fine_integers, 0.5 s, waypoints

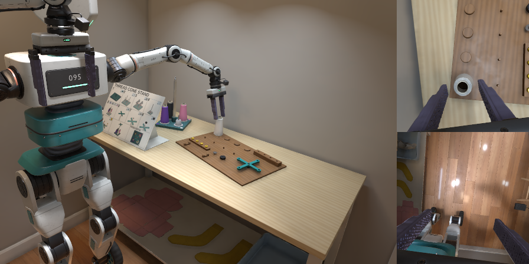R 410 -162 458, 0 0 -100, 0 -100 0, 128. L 261 807 128, 26 0 -97, 1 -100 0, 62. Base. Camera 1169 -541 701, -57 72 -39, 77 64 6
40956,-16206,45756,-31405,33,-9,12800,26135,80732,12766,-31143,-80,-4056,6228,0,0,0

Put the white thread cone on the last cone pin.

40955,-16201,45758,-31405,33,-8,12800,26140,80691,10034,-31142,-76,-4062,6228,1,3,1
